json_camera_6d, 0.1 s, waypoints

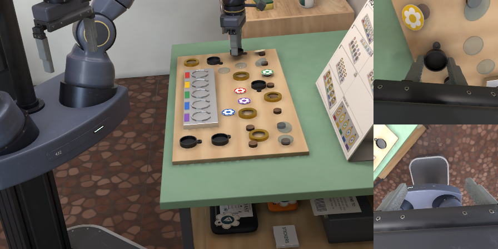R -238 -142 1221, 9 87 49, -62 43 -65, 110. L 162 -248 1930, 9 87 48, -30 49 -82, 43. Camera 1583, -9 -87 -49
{"right": {"position": [-0.238, -0.142, 1.221], "rotation": [0.779, 0.243, -0.578, -0.621, 0.431, -0.655], "gripper": 0.110}, "left": {"position": [0.162, -0.248, 1.930], "rotation": [0.950, 0.067, -0.304, -0.297, 0.489, -0.820], "gripper": 0.043}}

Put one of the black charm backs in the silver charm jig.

{"right": {"position": [-0.239, -0.142, 1.221], "rotation": [0.777, 0.244, -0.580, -0.623, 0.430, -0.653], "gripper": 0.110}, "left": {"position": [0.111, -0.240, 1.871], "rotation": [0.974, 0.018, -0.225, -0.204, 0.498, -0.843], "gripper": 0.038}}
